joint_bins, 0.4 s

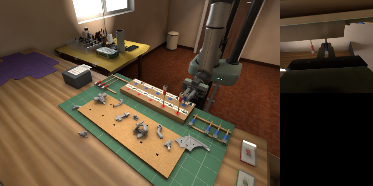R joints -3 41 6 135 11 -86 -5, 601 31 85, 100 -8 0, 8 100 0, 11. Torso joints 448. Base. Camera 1122 138 491, -66 -44 -61, -56 83 0

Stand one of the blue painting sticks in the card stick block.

128 134 128 126 128 124 129 1 128 128 128 128
